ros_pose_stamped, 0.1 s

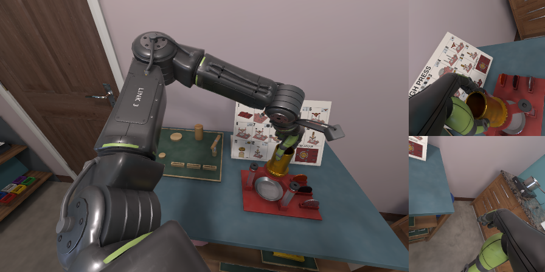R 423 -295 251, 0 0 -100, 100 0 0, 96, tips 15 -12 123, 21 106 124, 4 106 125, -13 107 122, -28 104 102. L 502 184 225, -1 2 -100, -100 -2 1, 49, tips 16 -15 124, 24 -78 125, 5 -79 125, -10 -43 56, -22 -42 51. Base. Head 51 38. Camera 77 67 573, 50 61 -62, 77 -63 0
right_pose: {position: {x: 0.4229, y: -0.2953, z: 0.2512}, orientation: {x: -0.707, y: -0.707, z: 0.000, w: 0.001}}
right_gripper: {position: 0.0960}
right_thumb: {thumb_x: 0.0150, thumb_y: -0.0120, thumb_z: 0.1231}
right_index: {index_x: 0.0211, index_y: 0.1057, index_z: 0.1242}
right_middle: {middle_x: 0.0040, middle_y: 0.1063, middle_z: 0.1253}
right_ring: {ring_x: -0.0125, ring_y: 0.1067, ring_z: 0.1216}
right_little: {little_x: -0.0281, little_y: 0.1044, little_z: 0.1022}
left_pose: {position: {x: 0.5022, y: 0.1844, z: 0.2251}, orientation: {x: -0.712, y: 0.702, z: 0.010, w: 0.003}}
left_gripper: {position: 0.0485}
left_thumb: {thumb_x: 0.0158, thumb_y: -0.0149, thumb_z: 0.1244}
left_index: {index_x: 0.0236, index_y: -0.0781, index_z: 0.1254}
left_middle: {middle_x: 0.0054, middle_y: -0.0786, middle_z: 0.1249}
left_ring: {ring_x: -0.0098, ring_y: -0.0430, ring_z: 0.0556}
left_little: {little_x: -0.0216, little_y: -0.0416, little_z: 0.0512}
base: {forward: 0.0000, left: 0.0000, turn_left: 0.000}
head: {pan: 0.886, tilt: 0.665}

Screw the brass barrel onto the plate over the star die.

right_pose: {position: {x: 0.4229, y: -0.2953, z: 0.2513}, orientation: {x: -0.707, y: -0.707, z: 0.000, w: 0.001}}
left_pose: {position: {x: 0.5026, y: 0.1841, z: 0.2263}, orientation: {x: -0.565, y: 0.825, z: 0.010, w: 0.005}}
left_gripper: {position: 0.0338}
left_thumb: {thumb_x: 0.0168, thumb_y: -0.0379, thumb_z: 0.1195}
left_index: {index_x: 0.0227, index_y: -0.0670, index_z: 0.1240}
left_middle: {middle_x: 0.0055, middle_y: -0.0685, middle_z: 0.1222}
left_ring: {ring_x: -0.0100, ring_y: -0.0428, ring_z: 0.0556}
left_little: {little_x: -0.0210, little_y: -0.0408, little_z: 0.0519}
